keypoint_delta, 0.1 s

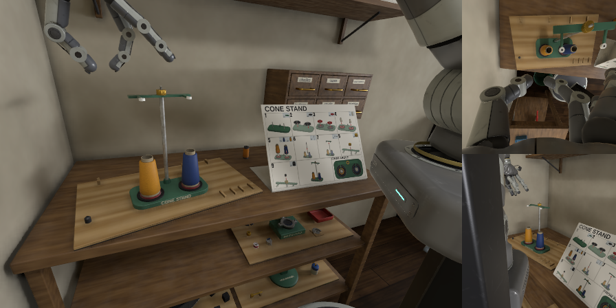R -249 6 462, 0 98 20, 90 -9 43, 21, tips 0 -24 175, 30 122 159, 0 20 177, -30 122 159. Base. Camera 1170, 2 38 93, 100 -5 0

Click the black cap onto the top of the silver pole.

R480512450486498497487497516t500499501i500503498m500504501r500503498
